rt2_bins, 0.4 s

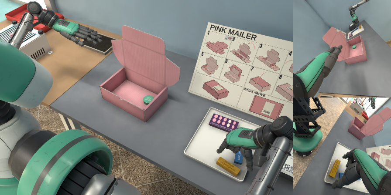R 432 -463 72, -3 -7 -100, 16 98 -7, 63, tips 15 -7 124, 16 98 126, 6 44 74, -10 40 66, -22 39 60. L 532 256 181, 8 -23 -97, -33 91 -24, 29, tips 56 -104 74, 27 -143 97, 4 -154 102, -18 -145 97, -40 -124 85. Base. Camera -38 -479 783, 57 40 -72, 54 -84 -5

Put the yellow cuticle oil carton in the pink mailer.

0 126 116 119 99 133 126 87 128 128 128 128 128 128 128 128 128 128 128 128 128 128 128 128 128 128 128 128 128 178 128 128 128 128 128 128 128 128 128 128 128 128 128 128 128 128 128 128
